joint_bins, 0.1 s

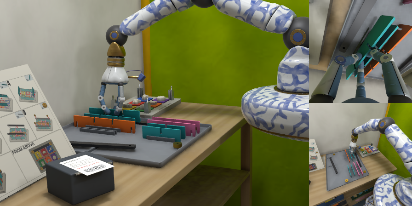R joints 0 61 23 63 -11 57 -73, 646 152 855, 0 18 -98, 1 98 18, 14, tips 0 -5 145, 17 11 148, -17 11 148. Torso joints 538. Base. Camera -255 1605 1286, 44 -87 -24, -89 -45 -4

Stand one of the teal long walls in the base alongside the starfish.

130 119 128 131 130 132 132 0 128 128 128 128 128 128 128 128 128 128 128 128 128
